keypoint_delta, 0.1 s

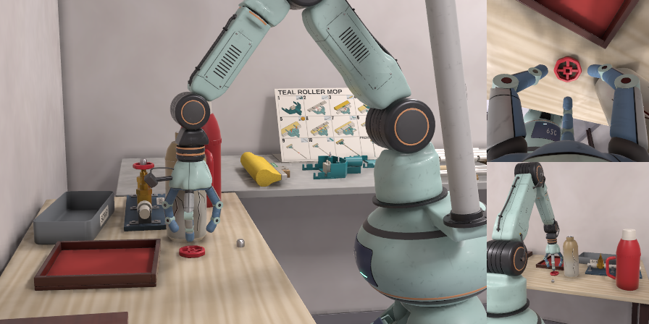R -110 391 1331, 0 100 0, 1 0 100, 70, tips 0 -43 146, 37 21 146, -37 21 146. Base. Camera 1227, 0 18 98, 100 0 0

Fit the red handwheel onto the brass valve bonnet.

R500509500500501495500501504t500500500i500500500m500500500
